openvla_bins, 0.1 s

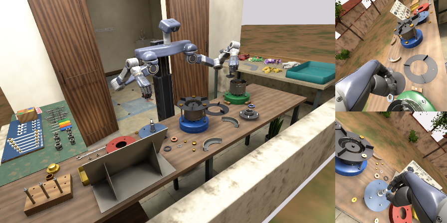R -136 -111 1282, 9 88 47, 61 32 -72, 8, tips 17 41 123, 21 64 126, 4 64 125, -13 65 121, -28 67 109. L 525 -313 1563, 8 88 46, 30 -47 83, 2, tips 15 -35 125, 16 -59 126, 7 -45 63, -10 -43 56, -22 -42 51. Base. Camera 782, -9 -88 -47

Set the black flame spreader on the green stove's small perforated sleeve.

128 128 128 128 128 128 22 128 128 128 128 128 128 128 128 128 128 128 128 128 128 128 139 128 142 126 123 125 0 128 128 128 128 128 128 128 128 128 128 128 128 128 128 128 128 128 128
